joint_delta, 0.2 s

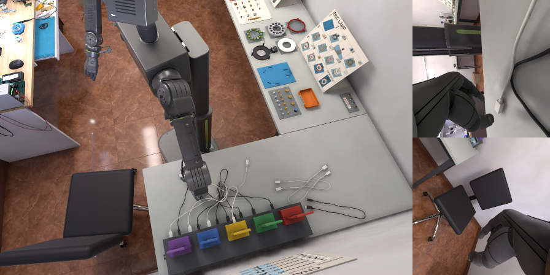R joints 2 101 -55 128 144 7 -114, 337 -340 1039, 39 -18 -90, 42 91 0, 15, tips 13 20 105, 13 59 105, 6 37 62, -8 34 55, -18 33 50. L joints 29 64 -120 71 -164 -52 121, 168 335 819, 54 -45 -71, 64 77 0, 15, tips 13 -20 104, 13 -59 105, 5 -37 62, -8 -33 56, -18 -33 50. Torso joints 930. Base. Camera 199 667 2103, -18 -33 -93, -86 50 -1

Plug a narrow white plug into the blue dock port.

R499499501499501500499500t500500500i500500500m500500499r500500500l500500499 L485467496452522481491499t500500500i500500500m500500500r500500500l500500500 B500500500
